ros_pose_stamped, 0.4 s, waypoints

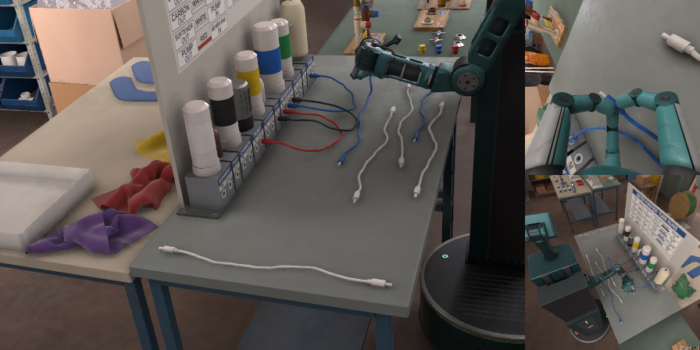R -123 -433 57, -65 -14 -74, 73 13 -67, 7, tips 0 -5 129, 13 7 136, -13 7 136. Base. Camera 1778 -41 850, -80 -33 -50, -32 94 -12
pose: {position: {x: -0.1233, y: -0.4335, z: 0.0574}, orientation: {x: -0.598, y: -0.718, z: 0.281, w: 0.221}}
gripper: {position: 0.0065}
thumb: {thumb_x: 0.0000, thumb_y: -0.0054, thumb_z: 0.1290}
index: {index_x: 0.0127, index_y: 0.0073, index_z: 0.1361}
middle: {middle_x: -0.0127, middle_y: 0.0073, middle_z: 0.1361}
base: {forward: 0.0000, left: 0.0000, turn_left: 0.000}

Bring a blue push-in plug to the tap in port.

pose: {position: {x: -0.1332, y: -0.4907, z: 0.0578}, orientation: {x: -0.395, y: -0.801, z: 0.405, w: 0.194}}
gripper: {position: 0.0000}
thumb: {thumb_x: 0.0000, thumb_y: -0.0066, thumb_z: 0.1311}
index: {index_x: 0.0007, index_y: 0.0003, index_z: 0.1261}
middle: {middle_x: -0.0007, middle_y: 0.0003, middle_z: 0.1261}
